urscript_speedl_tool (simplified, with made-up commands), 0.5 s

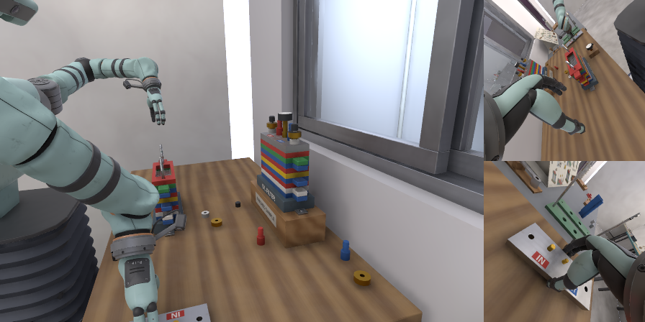R -153 366 349, 0 100 1, 26 0 -96, 52, tips 13 7 104, 20 72 105, 5 72 105. L -303 139 1015, 0 100 0, -54 0 84, 71, tips 13 2 104, 20 -81 105, 5 -81 105. Base. Camera 1180, -1 28 96, 100 5 0

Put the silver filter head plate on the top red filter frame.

right: speedl(in_tool([0.005, -0.061, -0.138, 0.00, 0.00, -0.22]), a=5)
right: rq_move(139)
right: set_thumb([0.002, 0.014, -0.008])
right: set_index([-0.001, -0.010, -0.002])
right: set_middle([-0.002, -0.011, -0.003])
left: speedl(in_tool([0.001, -0.001, 0.000, 0.00, 0.00, 0.00]), a=5)
left: rq_move(31)
left: set_thumb([0.000, 0.000, 0.000])
left: set_index([0.000, 0.000, 0.000])
left: set_middle([0.000, 0.000, 0.000])
set_base([0.000, 0.000, 0.000])
